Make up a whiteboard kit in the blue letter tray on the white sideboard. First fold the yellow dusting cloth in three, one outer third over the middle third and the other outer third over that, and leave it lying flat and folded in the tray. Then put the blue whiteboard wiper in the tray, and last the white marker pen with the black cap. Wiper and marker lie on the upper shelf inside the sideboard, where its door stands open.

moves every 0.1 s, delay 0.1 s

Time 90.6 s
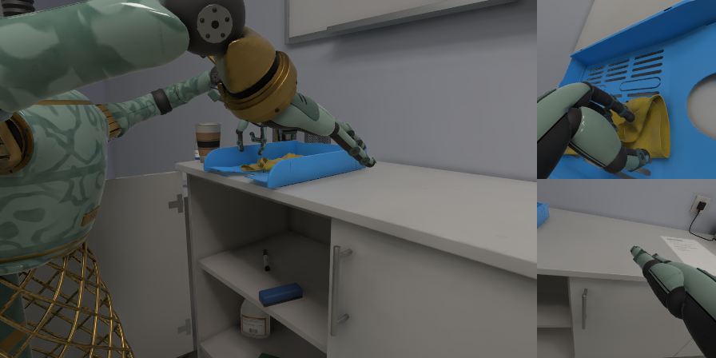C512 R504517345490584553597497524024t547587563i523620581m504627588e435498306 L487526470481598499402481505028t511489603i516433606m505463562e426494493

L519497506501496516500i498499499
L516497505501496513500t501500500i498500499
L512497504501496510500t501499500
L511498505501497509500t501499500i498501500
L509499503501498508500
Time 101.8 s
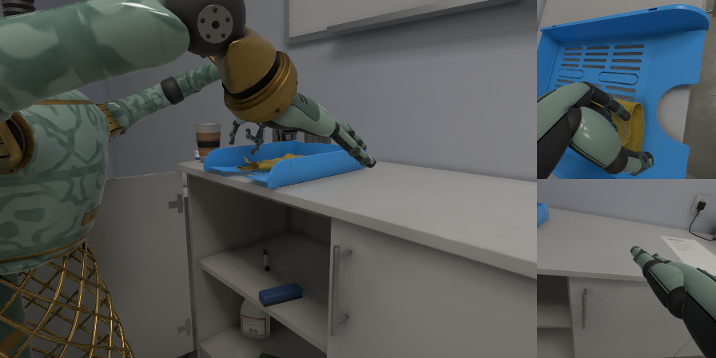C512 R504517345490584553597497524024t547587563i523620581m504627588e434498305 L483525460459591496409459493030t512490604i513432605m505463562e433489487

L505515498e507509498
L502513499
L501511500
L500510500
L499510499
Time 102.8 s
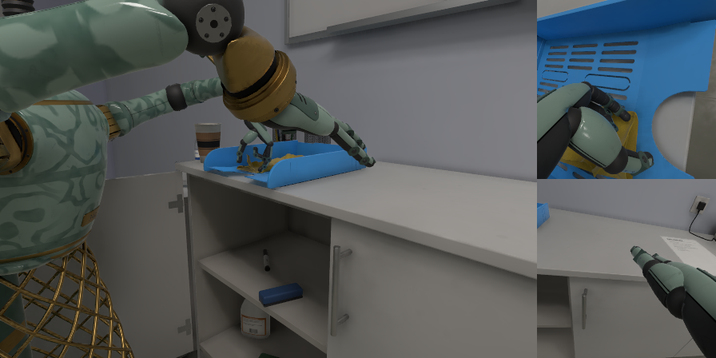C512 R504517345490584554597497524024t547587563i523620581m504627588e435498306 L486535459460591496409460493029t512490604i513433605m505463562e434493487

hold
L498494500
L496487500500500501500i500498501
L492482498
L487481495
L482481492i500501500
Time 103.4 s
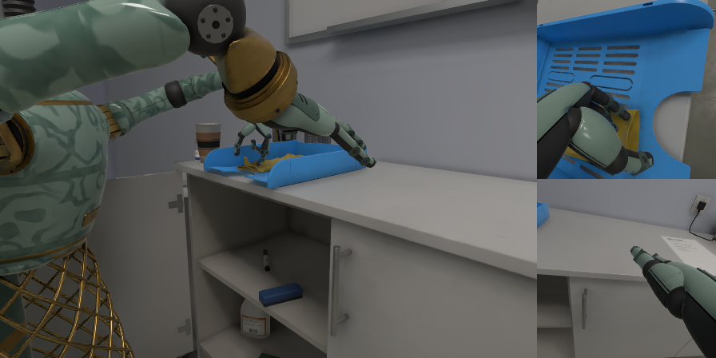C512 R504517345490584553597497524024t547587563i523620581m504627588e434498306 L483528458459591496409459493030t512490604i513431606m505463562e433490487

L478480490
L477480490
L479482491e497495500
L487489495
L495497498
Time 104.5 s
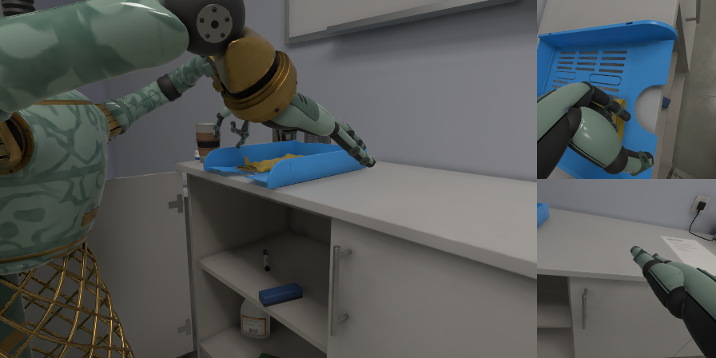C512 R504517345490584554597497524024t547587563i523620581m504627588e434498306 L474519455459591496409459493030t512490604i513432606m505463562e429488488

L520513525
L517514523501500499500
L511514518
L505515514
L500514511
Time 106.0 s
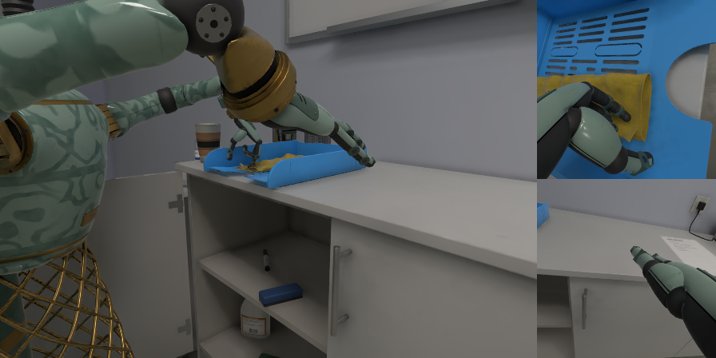C512 R504517345490584554597497524024t547587563i523620581m504627588e434498306 L479535470460592497409460493029t512490604i513433606m505463562e425496494

L497495501i500498500
L495487500500500501500
L490482497
L484480494e499498500
L480480491i500501500e496498501
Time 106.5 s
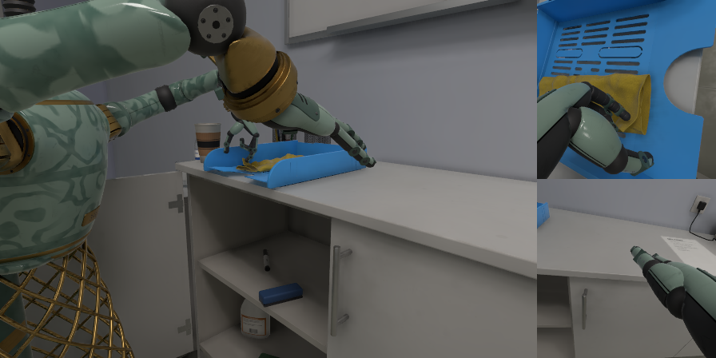C512 R504517345490584553597497524024t547587563i523620581m504627588e434498306 L475528469459591497409459492030t512490604i513431606m505463562e424494494

L477481489
L476481488
L477482489
L485489493
hold
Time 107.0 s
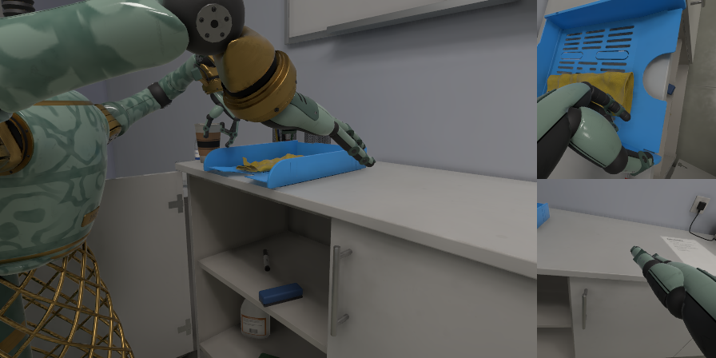C512 R504517345490584553597497524024t547587563i523620581m504627588e435498306 L464519464460591497409460492029t512490604i513432606m505463562e419492495

hold
hold
hold
hold
L502505478499508500500
L505510456499516500500t501504501i500496500
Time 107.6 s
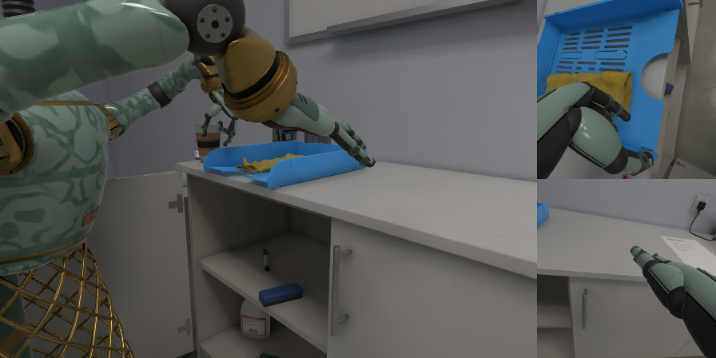C512 R504517345490584553597497524024t547587563i523620581m504627588e435498306 L464519463459591497409459494029t512490604i513432606m505463562e421491494

L507513448499518500500t501507501i500492500
L508514448498518499500e530496480
L508516449497518499500t500504500
L509518450497518499500
L511520452497517498500
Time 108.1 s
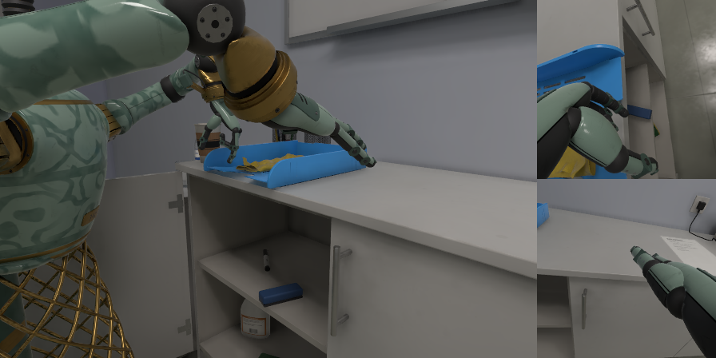C512 R504517345490584553597497523024t547587563i523620581m504627588e434498306 L468527436461591509412459526040t513497605i513425606m505463562e436487482

L512522453496516497500
L512524455496515496500e526512471
L513526456496515495500
L515528458495514495500
L516530461495513494500
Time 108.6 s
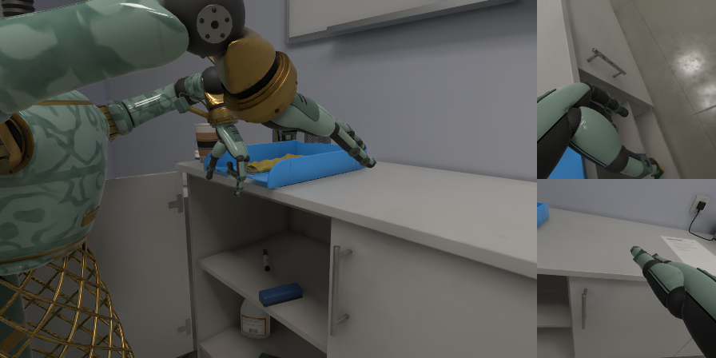C512 R504517345490584553597497523024t547587563i523620581m504627588e434498306 L476540410469594515422466553041t513497605i513424606m505463562e449492466

L518532463495512493500
L519534465495511493500e514527473
L519537469494510492500
L519539471494509491500
L519540473494508491500
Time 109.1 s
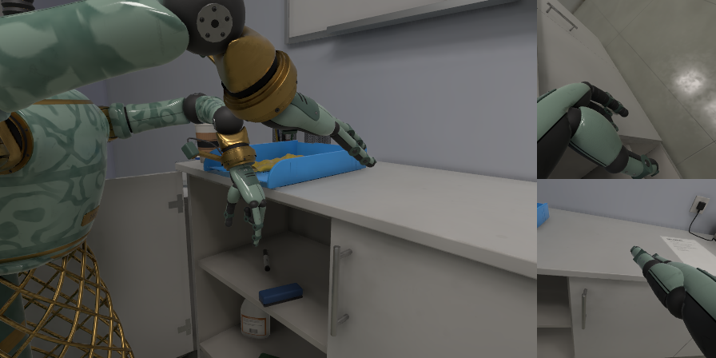C512 R504517345490584553597497524024t547587563i523620581m504627588e434498305 L487558391484598512432480570041t513497605i513424606m505463562e456505451

L519541475493508490500
L518543479493509489500e499538479
L516546483493509488500
L513548489493509486500
L510549495493509484500
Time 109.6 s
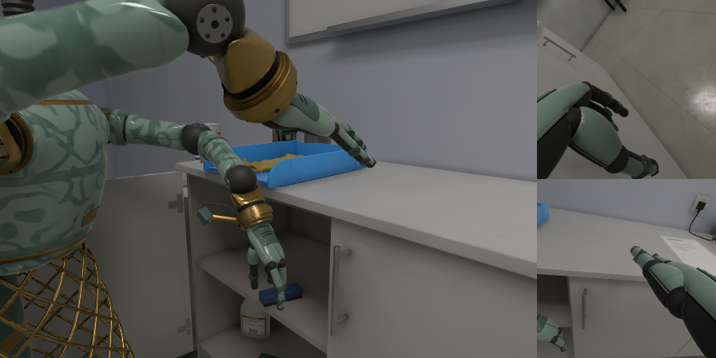C512 R504517345490584553597497523024t547587563i523620581m504627588e434498306 L497582378503600501443501582041t513497605i513424606m505463562e455523441

L505549504493508484500
L501548513494507484500e484538500
L497544524496506483500e483536508
L495538534498505483500
L492528541502503485500
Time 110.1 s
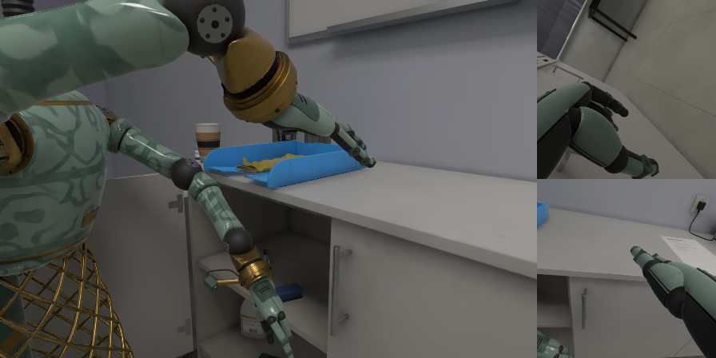C512 R504517345490584554597497524024t547587563i523620581m504627588e434498306 L501608384532594488459525588041t513497605i513424606m505463562e446542444

L493519544505501487500
L496509530504500492500
L497501510
hold
hold
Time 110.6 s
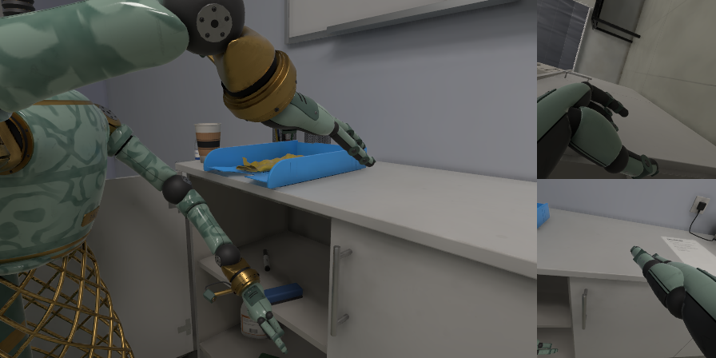C512 R504517345490584554597497524024t547587563i523620581m504627588e434498306 L500615399546588492465527590041t513497605i513424606m505463562e440549453

hold
hold
hold
L497498499
hold
hold
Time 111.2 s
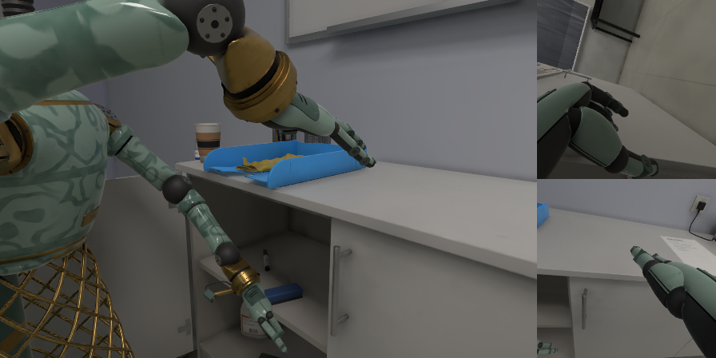C512 R504517345490584554597497524024t547587563i523620581m504627588e434498306 L500614399546588492464527590041t513497605i513424606m505463562e439550453

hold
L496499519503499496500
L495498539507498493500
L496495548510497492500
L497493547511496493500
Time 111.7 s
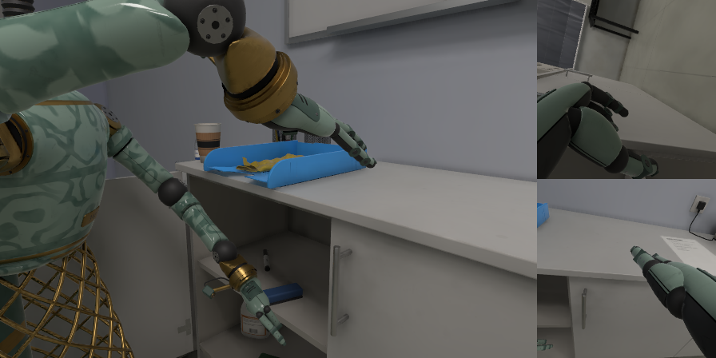C512 R504517345490584554597497524024t547587563i523620581m504627588e434498306 L499614410552586499464523591041t513497605i513424606m505463562e431554463

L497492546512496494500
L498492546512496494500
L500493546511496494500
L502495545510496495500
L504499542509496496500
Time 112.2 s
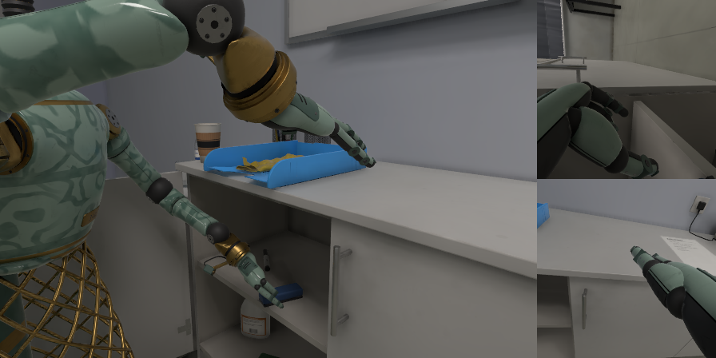C512 R504517345490584554597497524024t547587563i523620581m504627588e435498306 L499609438561576522459507591041t513497605i513424606m505463562e421554475

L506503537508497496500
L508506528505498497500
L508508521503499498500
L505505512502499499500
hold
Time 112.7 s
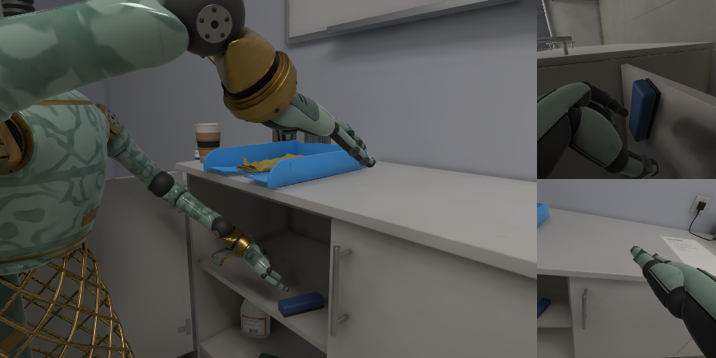C512 R504517345490584553597497524024t547587563i523620581m504627588e435498306 L503612453564571531456500590041t513497605i513424606m505463562e423551477

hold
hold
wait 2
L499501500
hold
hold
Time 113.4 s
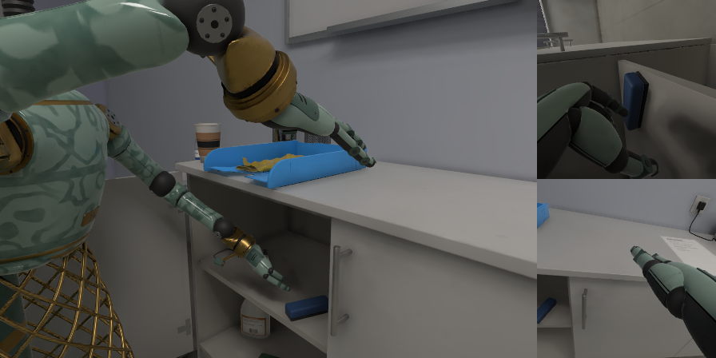C512 R504517345490584554597497524024t547587563i523620581m504627588e434498306 L503612453563571531456500590041t513497605i513424606m505463562e423551476

hold
L511495488
L522492477
L525492474500501501500
L523492475499502502500
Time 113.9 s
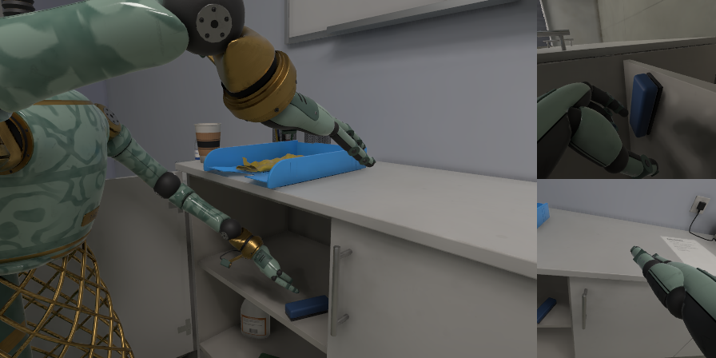C512 R504517345490584553597497524024t547587563i523620581m504627588e435498306 L511610445563571531456500590041t513497605i513424606m505463562e431550470

L521491476499502502500
L519492478499503502500
L512494488
hold
hold
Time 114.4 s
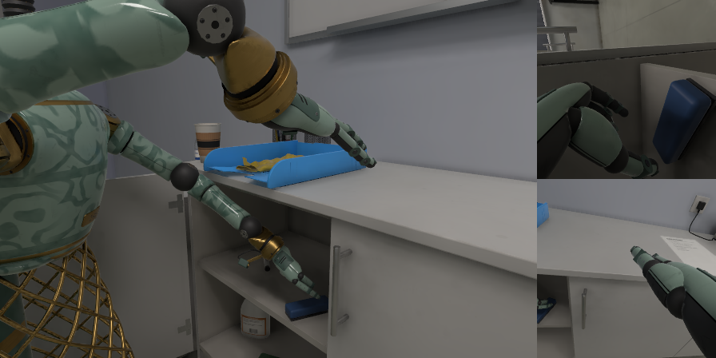C512 R504517345490584554597497524024t547587563i523620581m504627588e434498305 L520607436562573528460500591041t513497605i513424606m505463562e443543462

L496499500
hold
hold
hold
hold
R498502501 L497501500e498506498
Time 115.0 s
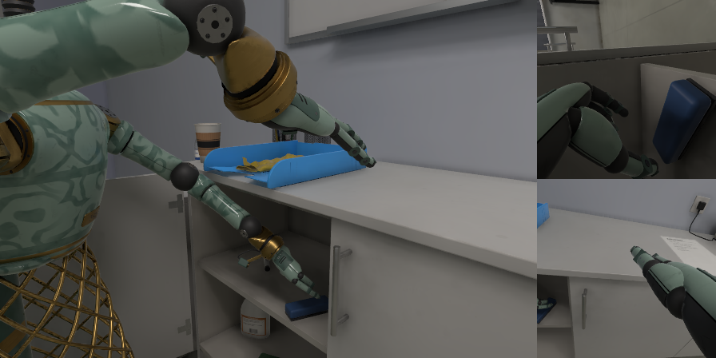C512 R504517345490584554597497524024t547587563i523620581m504627588e434498306 L520607436562573528460500591041t513497605i513424606m505463562e443543462

R498508501e503509502 L497508500e498512498
R499517501e503517502 L497516499e501517498
R499522501e503521502 L498521499e503519497
R499524501e502522501 L498523500e503520496
R499521501e502521501 L498520500e502520498
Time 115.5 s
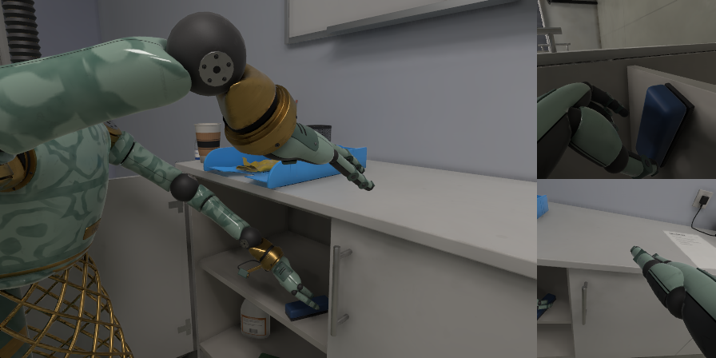C512 R504527345490584554597497524024t547587563i523620581m504627588e434507305 L520617436562573528460500591041t513497605i513424606m505463562e442552461

R498515501e503519503 L498514500e499521503
R498506501 L498506500e498512503
Le500503500
hold
hold
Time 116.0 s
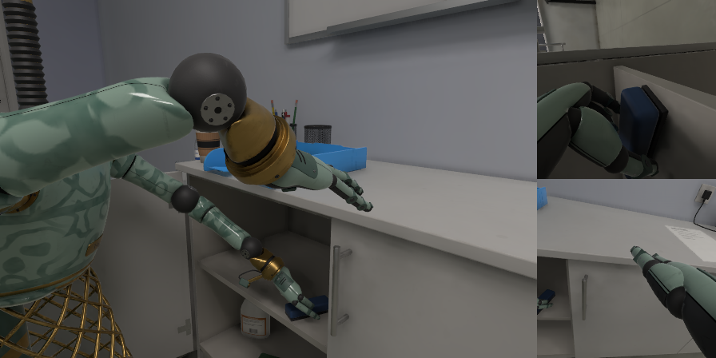C512 R504531345490584554597497524024t547587563i523620581m504627588e434512306 L520621436562573528460500591041t513497605i513424606m505463562e442558462

hold
L497499500t500499500i500502500
L496499501t500497500i500504500
hold
Lt500497500
L497499500t500499500i500502500
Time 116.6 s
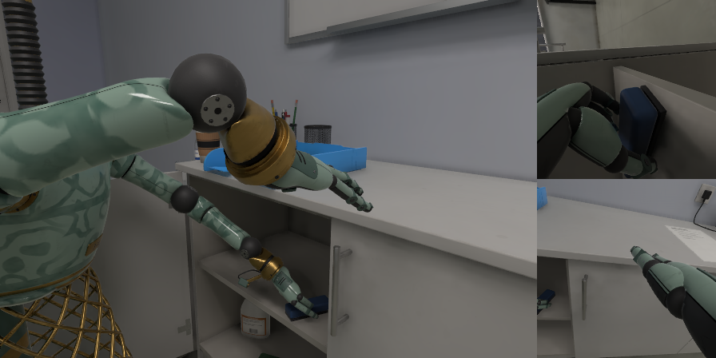C512 R504531345490584554597497524024t547587563i523620581m504627588e434512306 L520621437562573528460500591036t513495605i513428606m505463562e441558462

Lt500495500i500506500m500500499
R499500501 Li500506500m500500501
Lt500490500i500511500
Lt500490500i500512500m500500501
Lt500490500i500506500
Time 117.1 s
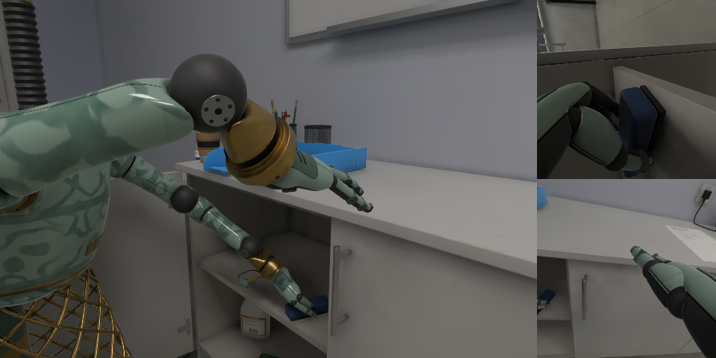C512 R504531345490584554597497524024t547587563i523620581m504627588e434512306 L520621437562573528460500591024t513487605i513438606m505464563e441558462

Lt500499499i500504499
Lt500494499i501509498m500500498
Lt501490498i502515497m500500497
Lt501487498i502514497
Lt501484497i502515496m500500497
Lm500500497
hold
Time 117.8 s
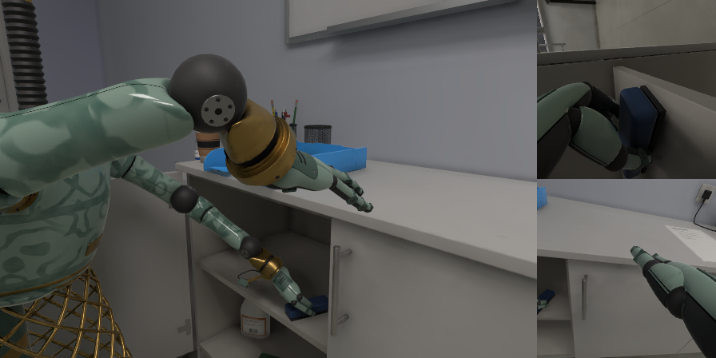C512 R504531345490584554597497524024t547587563i523620581m504627588e434512306 L520621437562573528460500591023t513487605i513440605m505463558e441558462

Lt501485498m500500497
hold
hold
Lm500500498
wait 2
Li501514497m500499498
hold
L497498500
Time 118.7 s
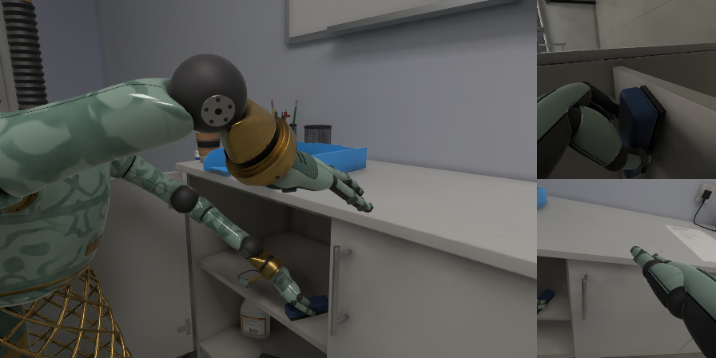C512 R504531345490584554597497524024t547587563i523620581m504627588e434512306 L520621437562573528460500591023t513487605i513440605m505463553e441558462

hold
L497498500
hold
hold
L493490494500500501500
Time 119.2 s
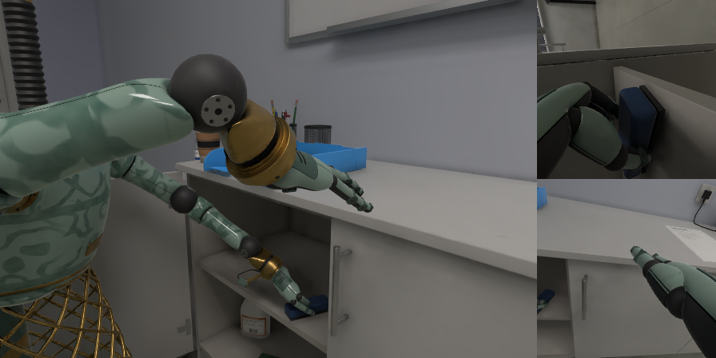C512 R504531345490584554597497524024t547587563i523620581m504627588e434512306 L520621437562573528460500591023t513487605i512439605m505462553e441558463

L490481488501501502500
L488475482501501503500
L484475473502501504500
L481477465502502506500
L480479460502502507500
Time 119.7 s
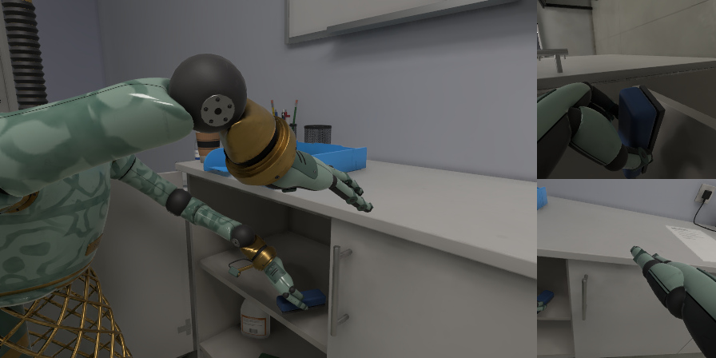C512 R504531345490584554597497524024t547587563i523620581m504627588e434512306 L512609425557577529462494592023t513487605i512439605m505462553e437561466

L479481458503503508500
L478483457503503508500
L478485456503503508500
L479485457503503508500
L480482458503502507500
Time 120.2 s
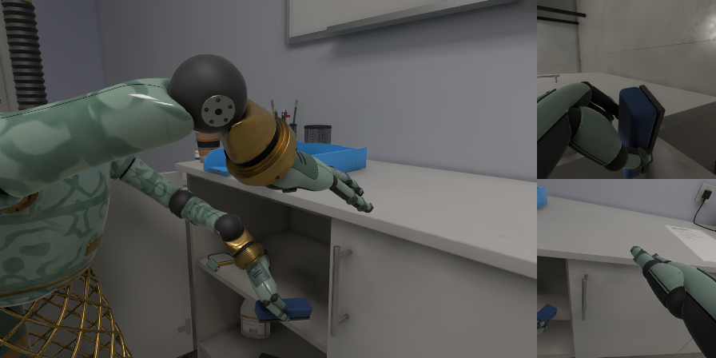C512 R504531345490584554597497524024t547587563i523620581m504627588e435512306 L500600401547583531468483593023t513487605i512439605m505462553e443559454

L481480462503501505500e516482472
L488487477502501502500e512484484
hold
hold
hold
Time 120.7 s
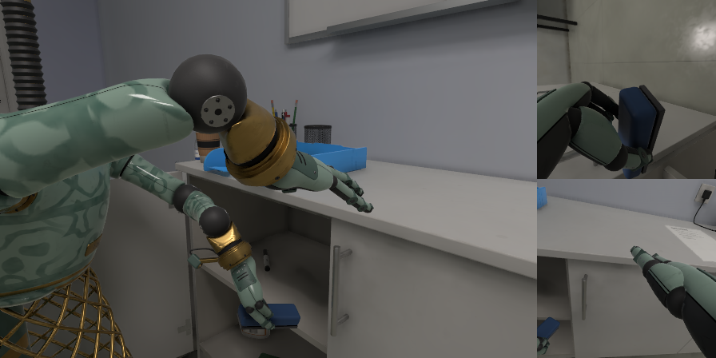C512 R504531345490584553597497524024t547587563i523620581m504627588e435512306 L495594390544584533470478593023t513487605i512439605m505462553e448554447

hold
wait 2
L500500501
hold
L500500501
hold
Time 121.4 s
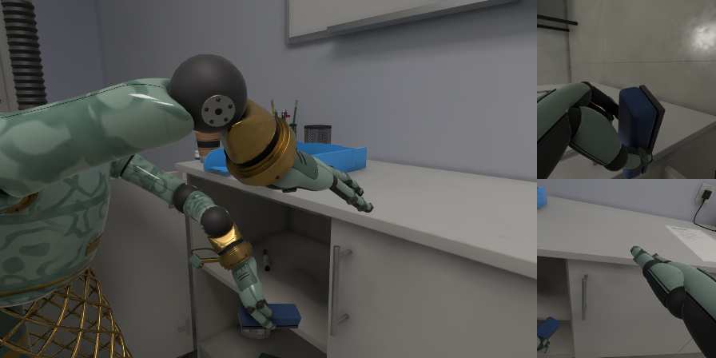C512 R504531345490584554597497524024t547587563i523620581m504627588e435512306 L496595390543584533470479593023t513487605i512439605m505462553e448554447

hold
L493482487502500498500e508485489
L487464475505499496500e515470479
L488456478506498491500e516463479
L492453486506497487500e512462483
L496453495505496485500e509461488
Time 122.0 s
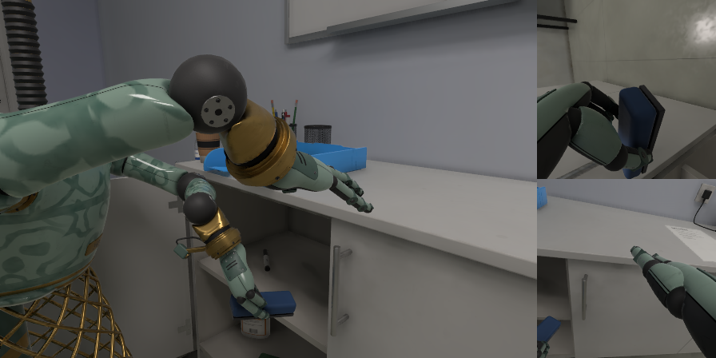C512 R504531345490584554597497523024t547587563i523620581m504627588e434512306 L492579382551576540466475591023t513487605i512439605m505462553e454539439

L500456502504496484500e506463493
L503459508504496483500e504464497
L504461511505496482500t500485497i502515496e502468499
L505462513505496482500e499465500
L506462514504496483500e497463502
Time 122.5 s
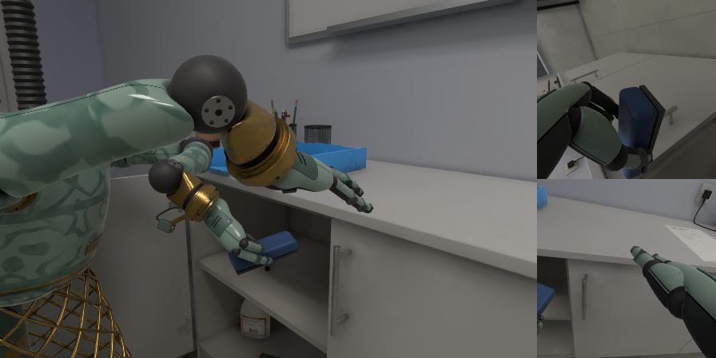C512 R504531345490584554597497524024t547587563i523620581m504627588e434511306 L494555385569553550452481586023t513487605i512440605m505462553e456519438

L507461517503496483500e494464503
L509460520503496482500e493468506
L511460523503496483500e492471510
L512459526502496484500e491473513
L514460529501497485500
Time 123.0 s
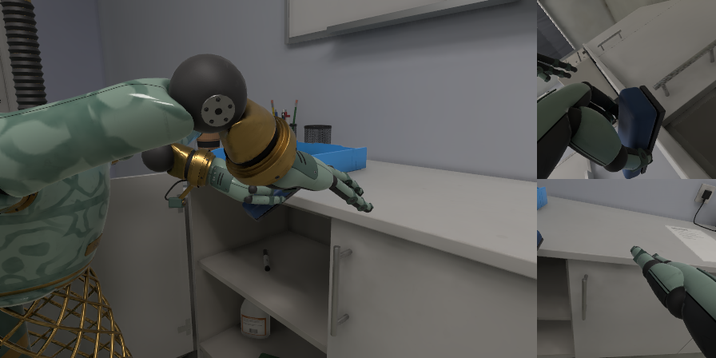C512 R504531345490584554597497524024t547587563i523620581m504627588e435512306 L500533395578526557442494581023t512487605i512440605m505462553e451501443

L516463533500498488500
L518468537498498492500
L519472539496499495500
L520476542494500499500
L520481545493500502500e488504538
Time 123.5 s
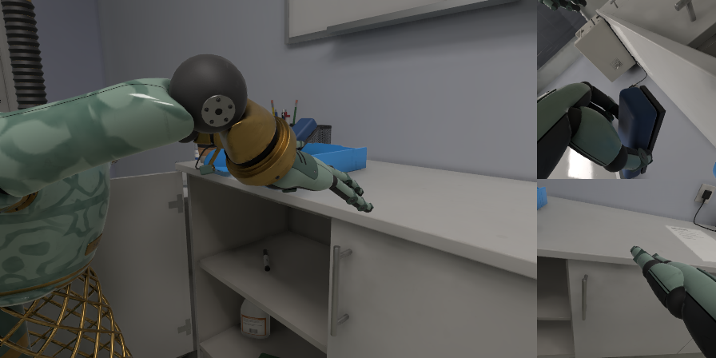C512 R504531345490584554597497524024t547587563i523620581m504627588e434512306 L510514415579516559439507579023t512487604i512440605m505462553e446495462

L520486548492501506500e487508536
L519490549490501509500e486507532
L514494547489500511500e486505525
L509499545489499513500e488504519
L504504539490498514500e491503513
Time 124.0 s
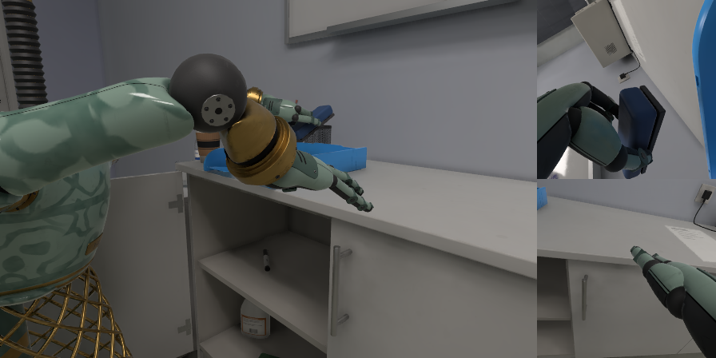C512 R504531345490584554597497524024t547587563i523620581m504627588e434512306 L520509440575538554438511578023t512487604i512440605m505462553e438498478

L499509534491497515500e494503509
L496513529492497516500
L495517527492497516500
L497522526493497515500
L499526525494498513500
